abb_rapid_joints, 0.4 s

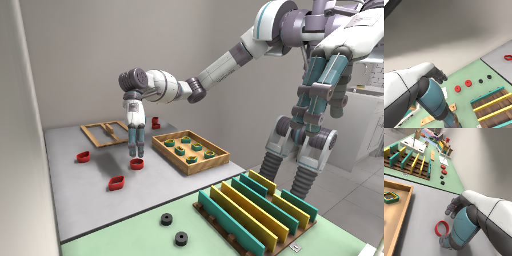R joints 40 38 -24 93 68 -75 -38, 687 -245 76, -1 1 -100, 51 86 0, 60, tips 21 18 153, 34 98 155, 9 98 154. L joints 58 61 -36 128 52 -90 50, 598 280 332, 0 0 -100, -100 0 0, 119, tips 22 14 152, 30 -130 154, 6 -130 154. Torso joints 547. Base. Camera 991 403 416, -61 -72 -34, -78 63 7
T_ROB_R: MoveAbsJ [40.0,37.7,-24.3,92.9,67.9,-74.9,-37.6], vmax, fine, tool0;
T_ROB_R: g_MoveTo 60.1;
T_ROB_R: Set_thumb [21.0,17.9,152.8];
T_ROB_R: Set_index [34.0,98.5,154.8];
T_ROB_R: Set_middle [9.0,98.2,154.3];
T_ROB_L: MoveAbsJ [57.7,60.7,-35.6,128.1,52.2,-90.3,49.6], vmax, fine, tool0;
T_ROB_L: g_MoveTo 119.0;
T_ROB_L: Set_thumb [21.5,13.6,151.9];
T_ROB_L: Set_index [29.9,-129.6,153.6];
T_ROB_L: Set_middle [5.8,-130.1,154.5];
Set_torso [547.3];
Set_base [0.0,0.0,0.0];

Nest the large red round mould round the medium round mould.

T_ROB_R: MoveAbsJ [39.3,36.8,-24.7,91.8,65.3,-72.4,-36.8], vmax, fine, tool0;
T_ROB_R: g_MoveTo 60.6;
T_ROB_R: Set_thumb [21.1,17.8,152.8];
T_ROB_R: Set_index [34.0,98.7,154.8];
T_ROB_R: Set_middle [9.0,98.3,154.2];
T_ROB_L: MoveAbsJ [57.7,60.7,-35.5,128.0,52.3,-90.1,49.6], vmax, fine, tool0;
